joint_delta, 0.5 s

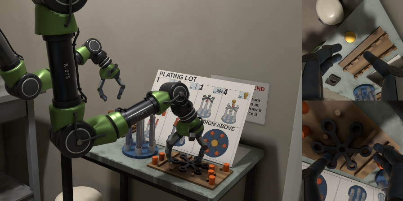R joints 19 -3 111 -13 -76 -150, 463 -366 878, -1 12 -99, -67 74 9, 84, tips 0 -52 146, 12 50 147, -12 50 147. L joints -3 20 94 30 -80 138, 638 135 962, 7 -4 -100, 67 -74 8, 43, tips 0 31 146, 12 -30 147, -12 -30 147. Torso joints 669. Camera -467 -916 1389, 77 58 -28, 61 -80 3

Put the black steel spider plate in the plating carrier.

R498496487497517507470t500523497i500479498m500480498 L500500499500500500501t500500500i500500500m500501500
